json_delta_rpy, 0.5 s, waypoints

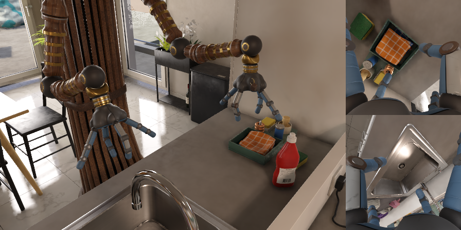R 551 -436 1072, 45 -12 -88, 85 -24 47, 117, tips 0 -69 179, 145 0 158, 0 68 179, -144 0 160. L 801 75 1081, 11 -12 -99, -24 -97 9, 110, tips 0 65 179, 146 0 158, 0 -64 179, -146 0 158. Base. Camera 1223 -991 1686, -54 69 -48, 80 60 -3

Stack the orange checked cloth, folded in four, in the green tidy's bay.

{"right": {"position": {"x": -5.5, "y": -1.7, "z": 9.7}, "grip": 0.93, "thumb": {"thumb_x": 0.0, "thumb_y": -32.6, "thumb_z": -0.1}, "index": {"index_x": 0.3, "index_y": 0.0, "index_z": -0.2}, "middle": {"middle_x": 0.0, "middle_y": 35.5, "middle_z": 0.1}, "ring": {"ring_x": -3.4, "ring_y": 0.0, "ring_z": -3.4}}, "left": {"position": {"x": -36.2, "y": -13.9, "z": 15.8}, "rotation": {"roll": 1.0, "pitch": -1.7, "yaw": -1.9}, "grip": 0.89, "thumb": {"thumb_x": 0.0, "thumb_y": 33.6, "thumb_z": 0.2}, "index": {"index_x": -0.3, "index_y": 0.0, "index_z": 0.8}, "middle": {"middle_x": 0.0, "middle_y": -34.8, "middle_z": 0.3}, "ring": {"ring_x": 0.3, "ring_y": 0.0, "ring_z": -0.4}}, "base": {"forward": 0.1, "left": 0.0, "turn_left": 0.0}}
